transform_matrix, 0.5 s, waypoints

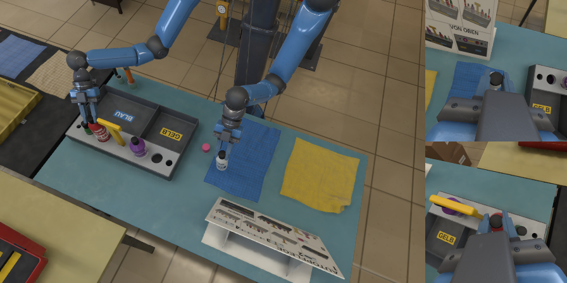R 650 -457 1032, 59 31 -75, 46 -89 0, 28. L 596 83 1051, 58 4 -81, 5 -100 -1, 27. Base. Camera 973 182 1911, -43 -16 -89, -38 92 2
right matrix: 0.663 0.462 0.589 0.650 0.344 -0.887 0.308 -0.457 0.665 -0.002 -0.747 1.032; gripper: 0.028
left matrix: 0.813 0.053 0.580 0.596 0.036 -0.999 0.041 0.083 0.582 -0.012 -0.813 1.051; gripper: 0.027
base: 0.000 0.000 0.000

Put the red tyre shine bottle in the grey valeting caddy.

right matrix: 0.661 0.463 0.590 0.649 0.345 -0.886 0.309 -0.457 0.666 -0.001 -0.746 0.988; gripper: 0.000
left matrix: 0.843 -0.017 0.537 0.599 -0.017 -1.000 -0.005 -0.037 0.537 -0.005 -0.843 1.054; gripper: 0.000
